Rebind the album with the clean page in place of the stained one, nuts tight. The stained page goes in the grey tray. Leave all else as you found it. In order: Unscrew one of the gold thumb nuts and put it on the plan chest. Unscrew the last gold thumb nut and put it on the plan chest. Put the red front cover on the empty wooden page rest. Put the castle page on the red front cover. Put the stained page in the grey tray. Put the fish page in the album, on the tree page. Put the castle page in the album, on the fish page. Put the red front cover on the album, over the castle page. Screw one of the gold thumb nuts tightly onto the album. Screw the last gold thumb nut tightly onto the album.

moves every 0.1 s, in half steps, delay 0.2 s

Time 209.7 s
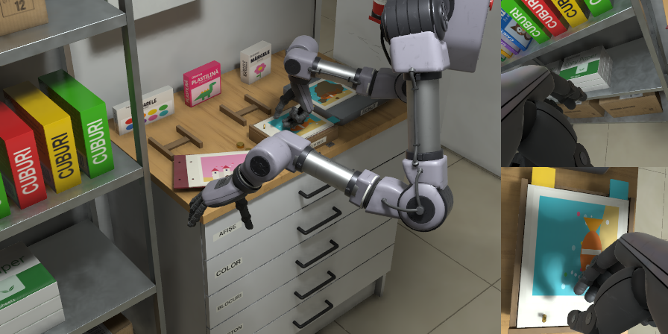C536 R526779701433574493573568508018t515530624i522563626m505563626r489540566l473537560e608728658 L487759562500600500595500469096t515512623i526395624m505394625r484394622l460398603e586720527

R556486538498516525500
R535490524499510516500
hold
hold
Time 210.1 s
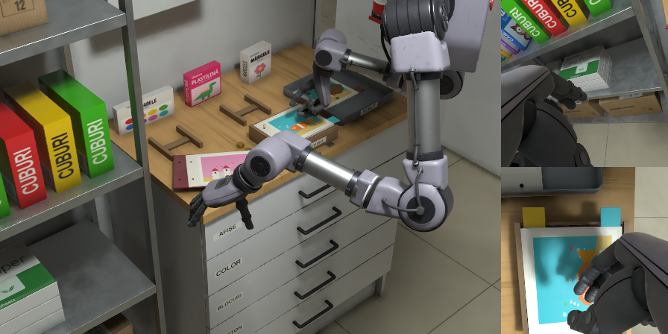C536 R537776708421562500562579501018t515530624i522563626m505563626r489540566l473537560e628728665 L487759562500600500595500469096t515512623i526395624m505394625r484394622l460398603e586720527

R500500500
B500501500
B500509504
B500523511
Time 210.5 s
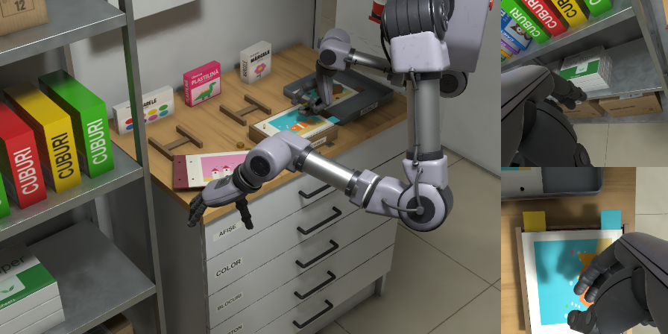C536 R537776708421561500561579500018t515530624i522563626m505563626r489540566l473537560e629727665 L487759562500600500595500469096t515512623i526395624m505394625r484394622l460398603e586720527

B500538518
B500550522
B500556525
B499556526
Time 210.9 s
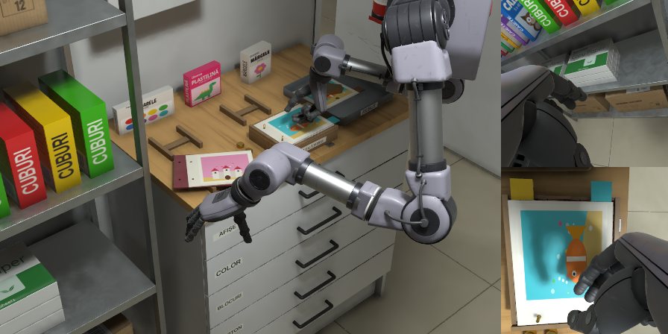C536 R529776691421561496561579503018t515530624i522563626m505563626r489540566l473537560e622727653 L485759543500600500596500474096t515512623i526395624m505394625r484394622l460398603e586720513

B499550523
B500541519
B500526512
hold
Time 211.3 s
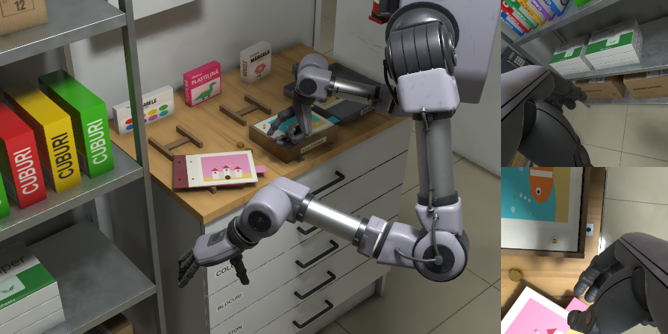C536 R517776664422561490561579507018t515530624i522563626m505563626r489540566l473537560e613727633 L484759513500600500598500481096t515512623i526395624m505394625r484394622l460398603e587720490

hold
hold
hold
hold
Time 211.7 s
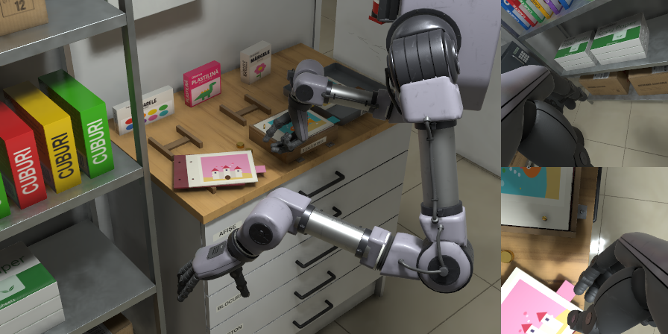C536 R516776662422561490561579508018t515530624i522563626m505563626r489540566l473537560e612727630 L484759510500600500598500481096t515512623i526395624m505394625r484394622l460398603e587720488

hold
R500538500
R498574500
R496578499
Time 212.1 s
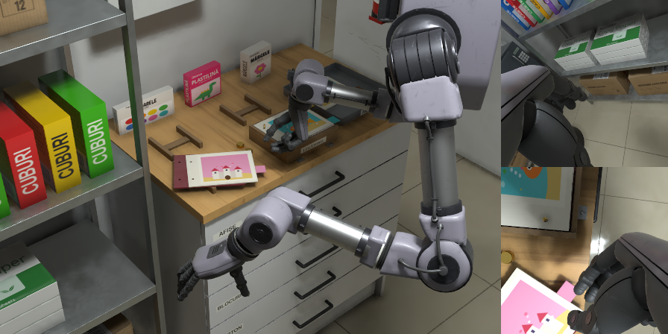C536 R516779661422561490561579508018t515530624i522563626m505563626r489540566l473537560e612727631 L484759510500600500598500481096t515512623i526395624m505394625r484394622l460398603e587720488

R490564500
R483550497
R479536496
R473520497
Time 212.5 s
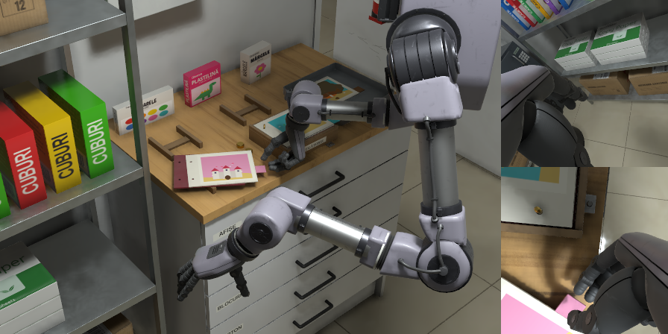C536 R514793661422561490561579508018t515530624i522563626m505563626r489540566l473537560e608728631 L484759510500600500598500481096t515512623i526395624m505394625r484394622l460398603e587720488

R473506497t500502500i500498500m500498500
R486494499499500506500t500503499i500497499m500498499l500500499
R498488498499500514500t501510497i500494498m500495498r500500498l500500498
R508490501498500521500t500501500i500499500m500499500r500500501l500500499
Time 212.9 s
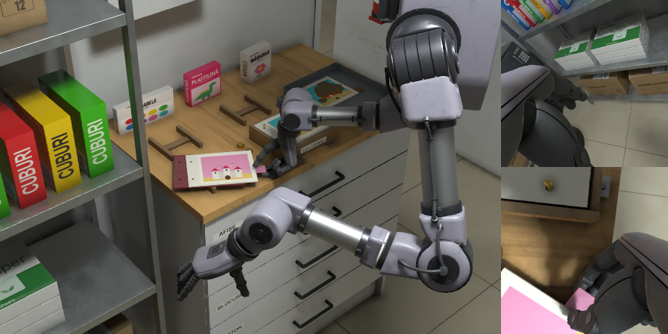C536 R508795660421560490559580508015t515532624i522562625m505562625r489540566l473537560e604729630 L484759510500600500598500481096t515512623i526395624m505394625r484394622l460398603e587720488

R508494501497500525500t500505499i500497499m500497499r500500499
R506496501497500529500t501510497i500495498m500495498r500500497l500500498
R504496501500500531500t499497501i500502501m500501501r500500501l500500501
R504496499500500531500t499493502r500500502
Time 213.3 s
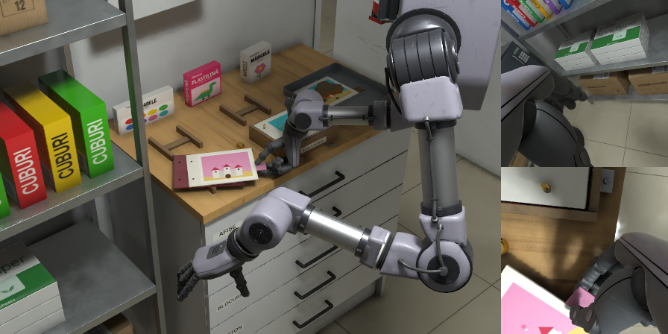C536 R509793661411544489544590506003t516540622i521557624m505558624r489540564l473537558e613727631 L484759510500600500598500481096t515512623i526395624m505394625r484394622l460398603e587720488

R504496499500498533500t500501500i500501500m500499500r500500502
R504498499500498533500t503525490i499487495m500487494r500501498l500501498
R502498502500498531500t506542476i498478490m500478488r500500497l500500497
R502498502501498518500t507539473i498478489m500479487r500500497
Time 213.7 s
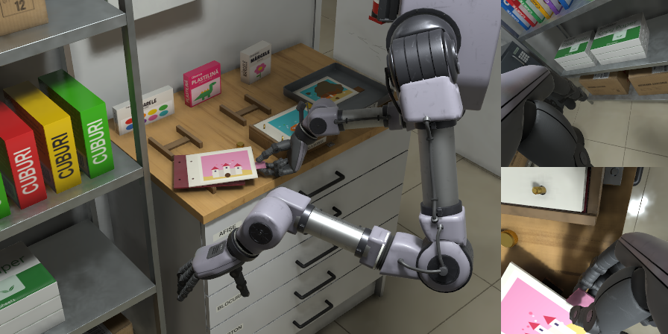C536 R510792660404525488524597507005t515538623i522559625m505558625r489540566l473537559e618726632 L484759510500600500598500481096t515512623i526395624m505394625r484394622l460398603e587720488

Ri498478489r500500497l500500498
R500500498500500500500i498477489m500480488r500500497l500500498
Rr500500497l500500498
Rt506536475i498476488r500500497l500500498
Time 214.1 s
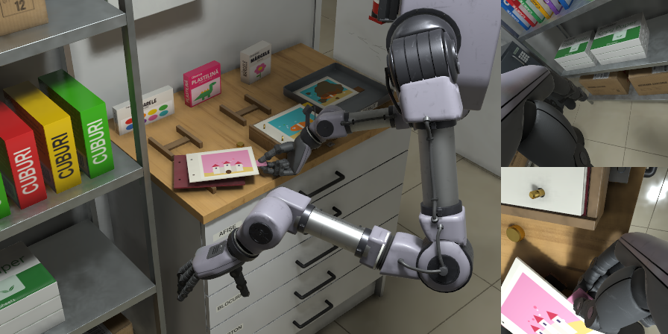C536 R510791660402514487513599507000t516545621i521557624m505555623r489540561l473538555e622725633 L484759510500600500598500481096t515512623i526395624m505394625r484394622l460398603e587720488

R498500500499500506500
R498500500499500514500r500501497l500501498
R500498500497500517500
R502496500497500515500
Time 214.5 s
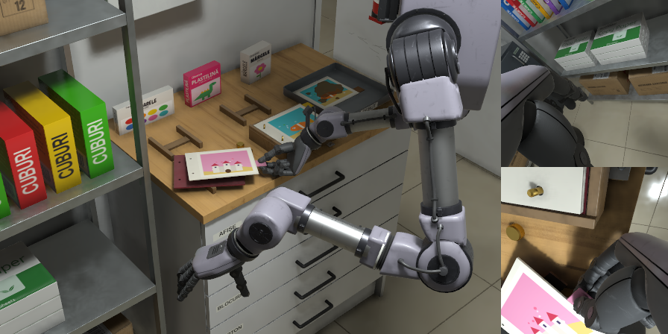C536 R509791660401509488509599507000t516545621i521557624m505555623r488541558l473538553e622725634 L484759510500600500598500481096t515512623i526395624m505394625r484394622l460398603e587720488

R500488502500500510500r500501499l500501499
R500478502
R500462500
R500450500
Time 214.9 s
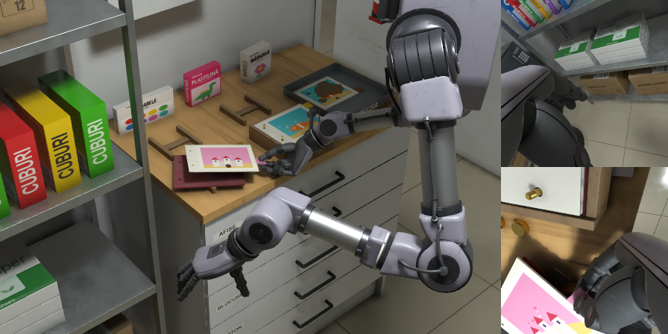C536 R510788661401502488501600506000t516545621i521557624m505555623r488542556l472539552e624724635 L484759510500600500598500481096t515512623i526395624m505394625r484394622l460398603e587720488

R500444500
R500442500
R500442500
R500448500
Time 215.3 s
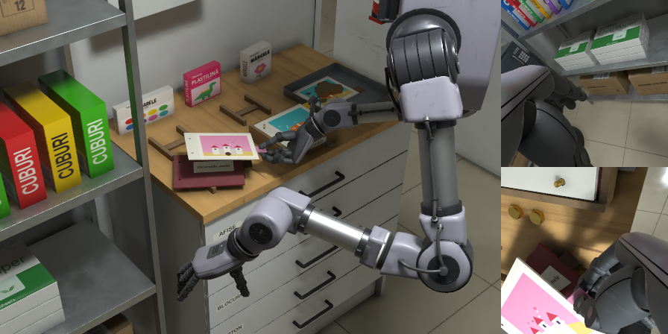C536 R510776660401502488502600506000t516545621i521557624m505555623r488542556l472539552e628722634 L484759510500600500598500481096t515512623i526395624m505394625r484394622l460398603e587720488

R498468500
hold
hold
R500500500
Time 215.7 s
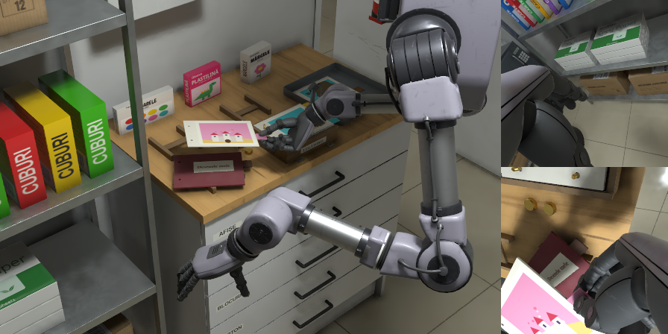C536 R510769660401502488502600506000t516545621i521557624m505555623r488542556l472539552e630722634 L484759510500600500598500481096t515512623i526395624m505394625r484394622l460398603e587720488

B500499499
B502497493
B504496486
B504496485
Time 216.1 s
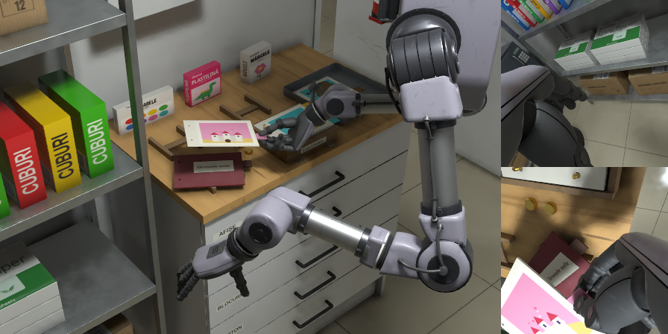C536 R510769661401502488501600506000t516545621i521557624m505555623r488542556l472539552e630722634 L484759511500600500598500481096t515512623i526395624m505394625r484394622l460398603e587720488

hold
hold
hold
Ri498475487r500501500l500501499
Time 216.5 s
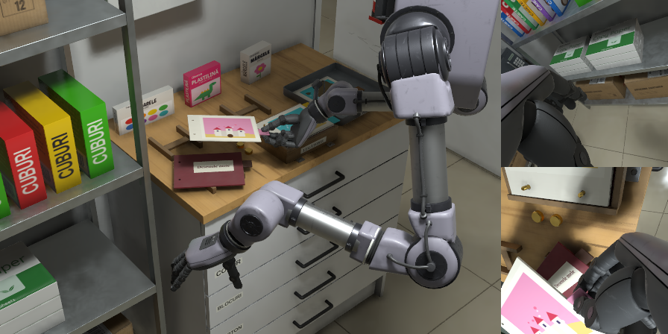C536 R512769665400502491501600506000t516545621i521557624m505555623r488542556l472539552e631722635 L481759516500600500598500478096t515512623i526395624m505394625r484394622l460398603e583720490

hold
hold
R529502537504490497500
R559506575505478495500
R575506596507474495500
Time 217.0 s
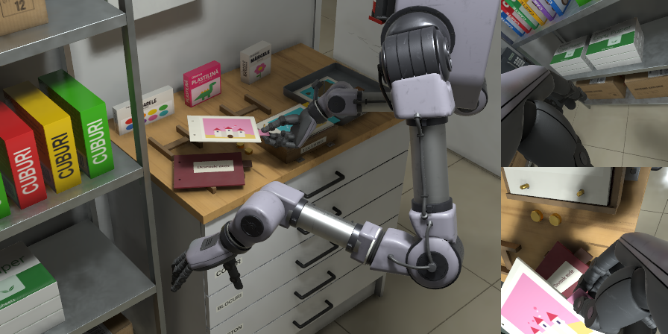C536 R514770667401503488502600507000t516545621i521557624m505554623r488543556l472540551e634720640 L481759515500600500598500478096t515512623i526395624m505394625r484394622l460398603e583720490

R572504590507474495500
R569506587507474495500
R569506587509474494500
R557504575507480495500
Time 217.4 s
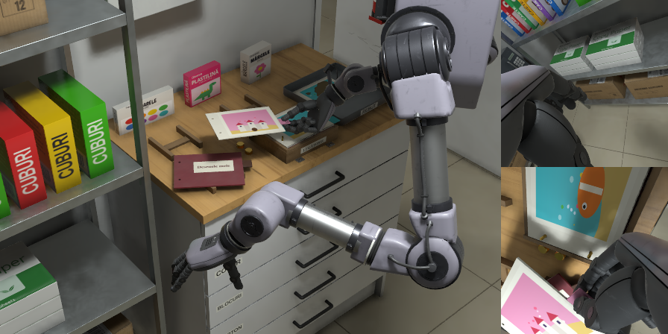C536 R530771686405508470504599512000t516545621i521557624m505554623r488543556l472540551e643702676 L481759516500600500598500478096t515512623i526395624m505394625r484394622l460398603e583720490

R545504559505484495500
R540504550504486497500
R542504551503484495500
R540502554503484495500
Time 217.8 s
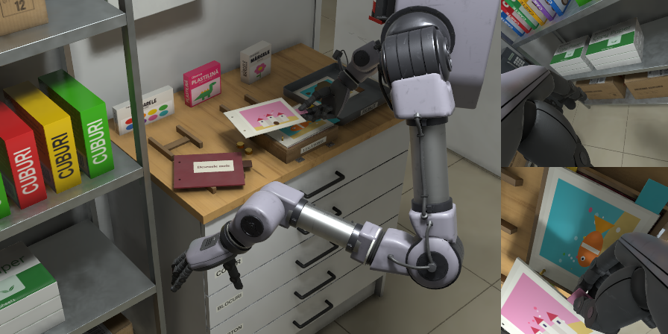C536 R541773700410513458506598518000t516545621i521557624m505554623r488543556l472540551e639683699 L481759516500600500598500478096t515512623i526395624m505394625r484394622l460398603e583720490

R538502552504484497500t506535476i498475486
R543504555504484497500
R551508566505480495500
R551516566506480497500
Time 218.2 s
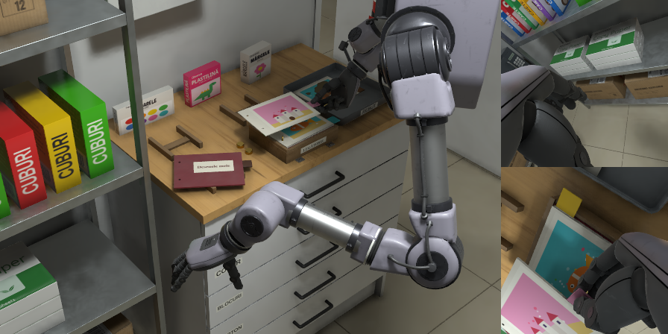C536 R549773710415517450506597521000t516545621i521557624m505554623r488543556l472540551e633675707 L481759516500600500598500478096t515512623i526395624m505394625r484394622l460398603e583720490

R532530543504486497500
R513540514
R502526500
R500508498
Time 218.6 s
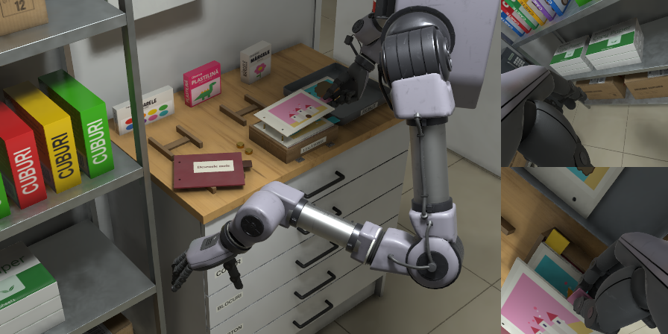C536 R558779721422520440506597525000t516545621i521556624m505554623r488543556l472540551e630681705 L481759516500600500598500478096t515512623i526395624m505394625r484394622l460398603e583720490

hold
hold
hold
R500504500
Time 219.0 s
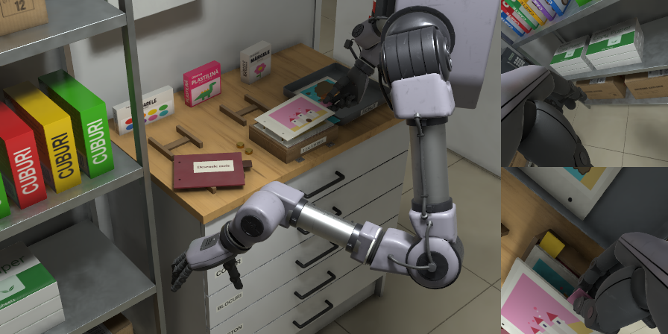C536 R558781720422521441506597525000t516545621i521556624m505554623r488543556l472540551e631683704 L481759516500600500598500478096t515512623i526395624m505394625r484394622l460398603e583720490

R500510500498500502500
R500512500
R498512500
R498508502
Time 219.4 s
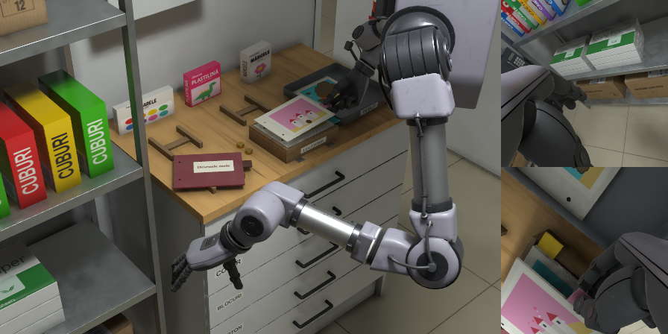C536 R558782720422519441505597525000t516545621i521556624m505554623r488543556l472540551e630685703 L481759516500600500598500478096t515512623i526395624m505394625r484394622l460398603e583720490

R498504502
hold
R504502501
R504502497
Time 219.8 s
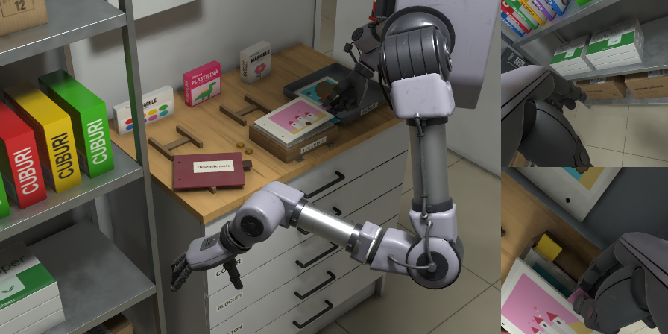C536 R558783721422519441505597525000t516545621i521556624m505554623r488543556l472540551e630687702 L481759516500600500598500478096t515512623i526395624m505394625r484394622l460398603e583720490

R501502494
R497502496
R496502499
R496502501
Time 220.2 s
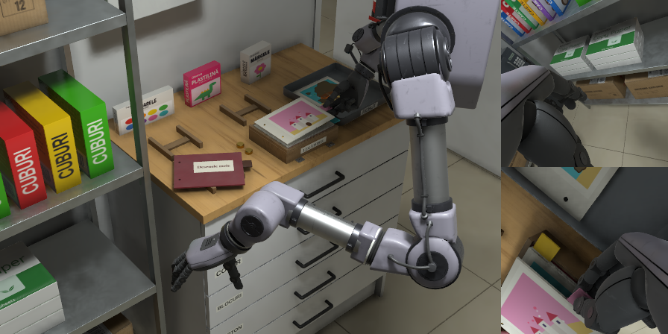C536 R558784720422520441506597525000t516545621i521556624m505554623r488543556l472540551e630687702 L481759516500600500598500478096t515512623i526395624m505394625r484394622l460398603e583720490

R498502502
hold
R500500500
hold
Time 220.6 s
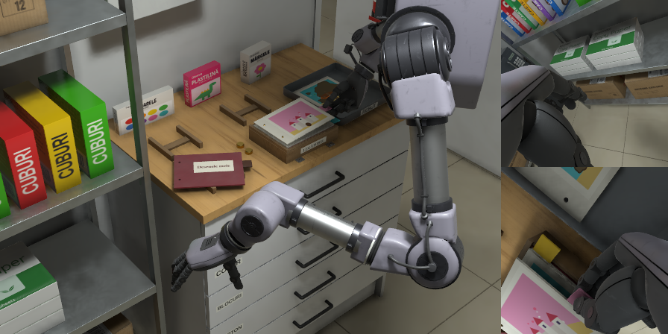C536 R558784721422520441506597525000t516545621i521556624m505554623r488543556l472540551e629688701 L481759516500600500598500478096t515512623i526395624m505394625r484394622l460398603e583720490

R500500500
hold
R500500500502500498500
R500502498501500496500t504528484i498480490m500485492
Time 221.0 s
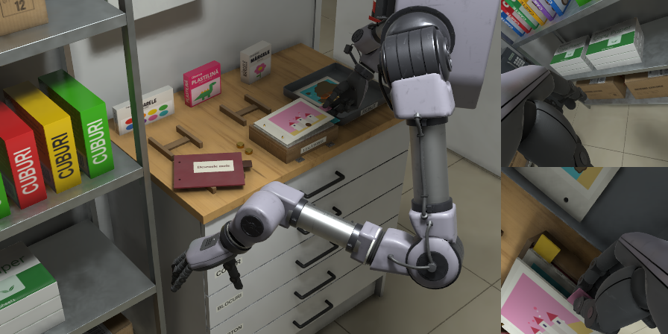C536 R558784721422520441506597525000t516545621i521556624m505554623r488543556l472540551e630688701 L481759516500600500598500478096t515512623i526395624m505394625r484394622l460398603e583720490

R500500498502500498500t501510496i499493498m500495498
R500500500t500499500i500501500m500500499
Rm500501500
R500502498502500498500
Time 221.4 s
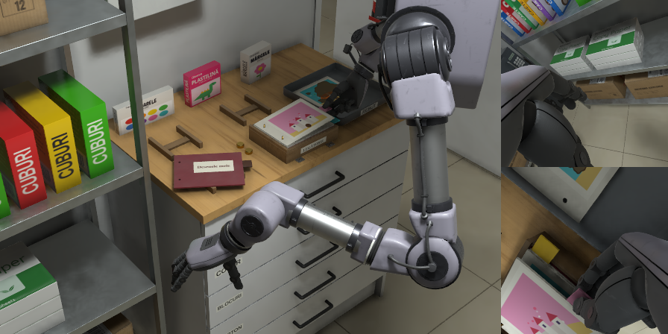C536 R558784720422522441507596526000t516543622i521558625m505555624r488543556l472540551e630687702 L481759516500600500598500478096t515512623i526395624m505394625r484394622l460398603e583720490

R500502498506500487500
R498500498512502475500
R496498499515504471500m500499499
R495500497517504468500t499495502i500501501m500501501r500497510l501497509
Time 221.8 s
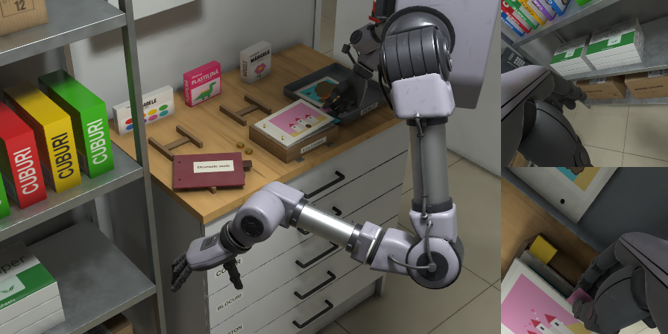C536 R558785720425532442517594530000t516542622i521559624m505557624r488543556l472540551e631685702 L481759516500600500598500478096t515512623i526395624m505394625r484394622l460398603e583720490

R495502495517502468500t500500501i500499500m500498500r500497508l501498507
R493504495517502470500t500502499i500498499m500498499r500499503l500499502
R493504497515504471500t501503499i500499499m500499499r500501495l500501496
R493504497515504471500r500502494l500501495
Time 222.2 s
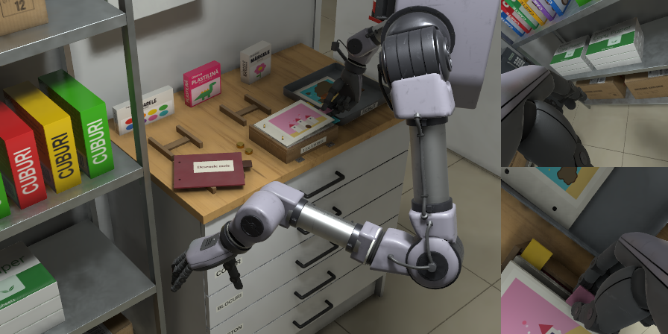C536 R557786720434555449538583540002t516541623i521558625m505557624r489540563l473538557e634685701 L481759516500600500598500478096t515512623i526395624m505394625r484394622l460398603e583720490

R491506498515504473500r500502496l500502496
R491506496514502475500t500501499i500499500m500499499r500501498
R491506496512502477500t500500499i500499500m500500499
R491508496509502482500t500498500i500501500m500501499
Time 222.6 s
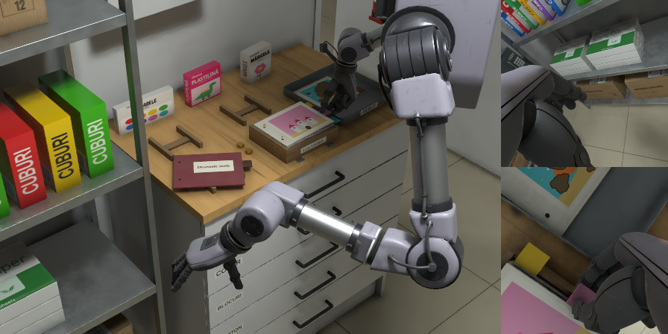C536 R557788720444571456553571547003t516541622i522560625m505558625r488543557l472540551e633690698 L481759516500600500598500478096t515512623i526395624m505394625r484394622l460398603e583720490

R493506493504502489500t500492501i500504499m500506499r500500501l500499501
Rt500487502i500505499m500507500r500498505l500499504
Rt500485503i500505500m500507501r500499505l500499504
R500502500t500491502i500504500m500503501r500499505l500499505
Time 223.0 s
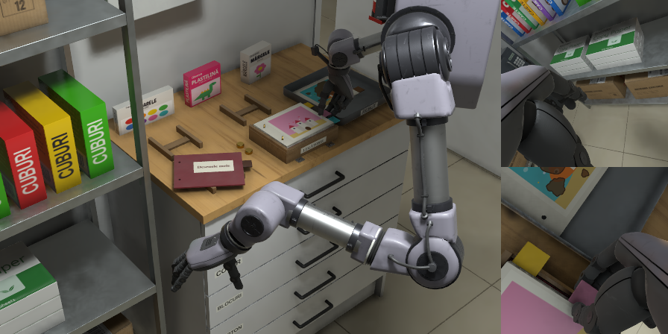C536 R555789719452579461561562550016t515534622i522566625m505565624r488542558l472539553e630698693 L481759516500600500598500478096t515512623i526395624m505394625r484394622l460398603e583720490

Rt500497501i500501501r500499504l500499504
Ri500499500m500499500r500499504l500499504
R512502508t500501500i500498500
R526502520i500498500
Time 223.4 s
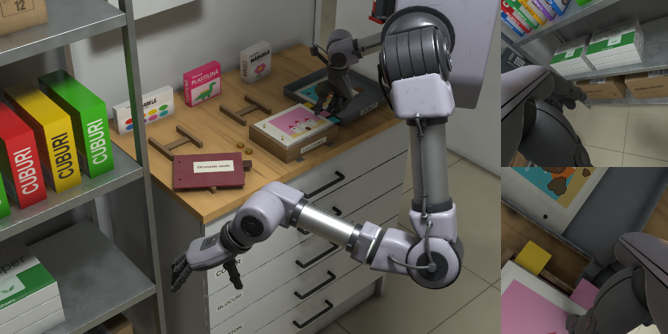C536 R555789719452579461561562550028t515526624i523570625m505568625r489540564l473538558e630698692 L481759516500600500598500478096t515512623i526395624m505394625r484394622l460398603e583720490

R531494525495498507500
R524486520485498517500
R519480517478500524500
R514476512477500529500
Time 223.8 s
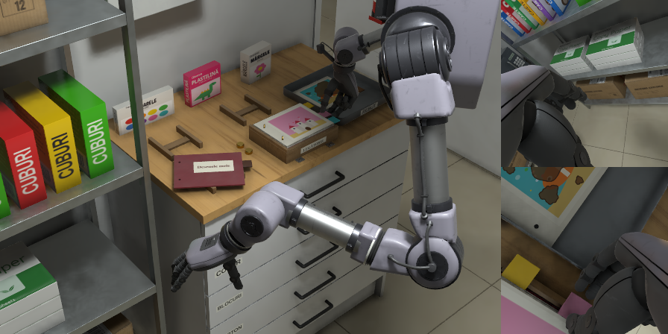C536 R561788723448573456557568547026t515526624i522568625m505567625r489540566l473538559e633689699 L481759516500600500598500478096t515512623i526395624m505394625r484394622l460398603e583720490

R512476510477500529500
R512476512477500529500i500499500
R510470510476500527500t500503500
R507462505478500524500t499500500
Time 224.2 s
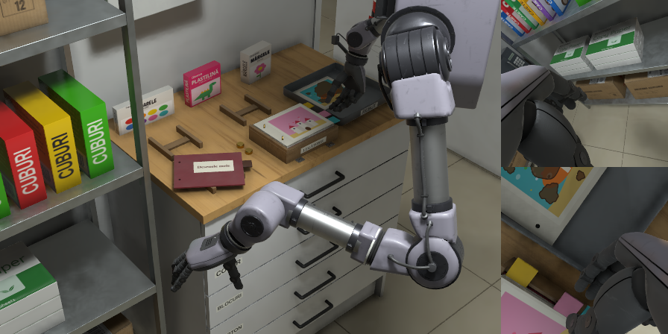C536 R563782725434553446541585533026t515526624i522567625m505567625r489540566l473538559e631675708 L481759516500600500598500478096t515512623i526395624m505394625r484394622l460398603e583720490

R483468483488506512500t500501500i500499500
R454482451498514498500m500499500
R438492430502518489500
R436496430502520489500
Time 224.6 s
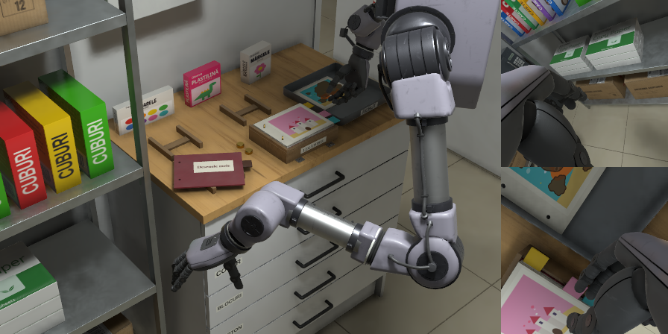C536 R559776721427542446534591524024t515528624i522566625m505567625r489540566l473538559e628667713 L481759516500600500598500478096t515512623i526395624m505394625r484394622l460398603e583720490

R435498433504520489500
R432500429506520489500
R425500426506524487500
R423500425506524487500
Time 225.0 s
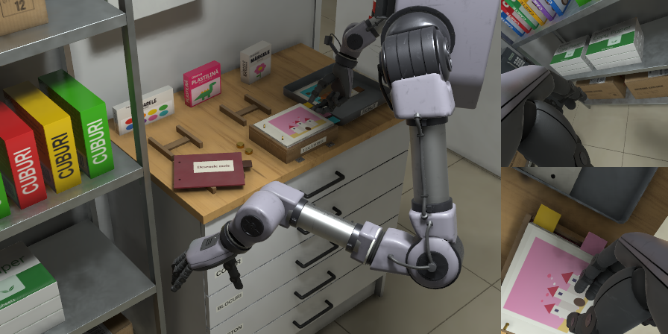C536 R545775706424550457545587521023t515528624i522566625m505566625r489540566l473538559e635681703 L481759516500600500598500478096t515512623i526395624m505394625r484394622l460398603e583720490

R421498423508524486500
R423500425508524486500
R423500423508524486500
R425500422506522487500
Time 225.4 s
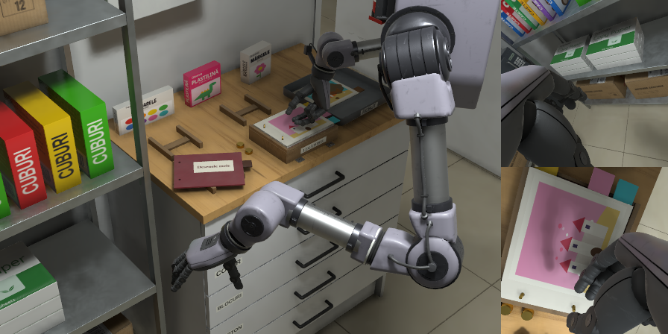C536 R528775691424559474557581516023t515528624i522566625m505566625r489540566l473538559e628712676 L481759516500600500598500478096t515512623i526395624m505394625r484394622l460398603e583720490

R422502419505524485500
R422502421505522485500
R430502428506520487500
R455502453504512491500
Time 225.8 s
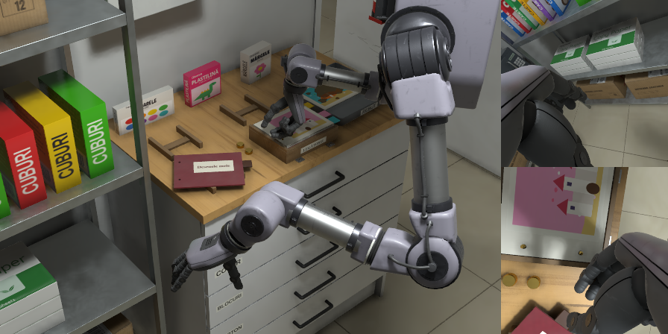C536 R513775676427567487566575509023t515528624i522566625m505566625r489540566l473538559e609727651 L481759516500600500598500478096t515512623i526395624m505394625r484394622l460398603e583720490

hold
hold
R502500502
R500506500
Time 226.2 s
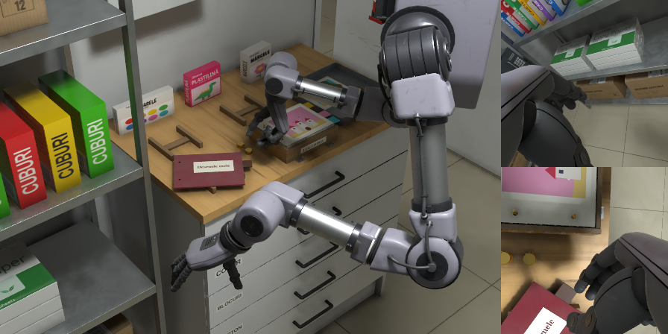C536 R506776669430571494571571506023t515528624i522566625m505566625r489540566l473538559e594729633 L481759516500600500598500478096t515512623i526395624m505394625r484394622l460398603e583720490

R500538500
R500572500
R498580498
R492568499
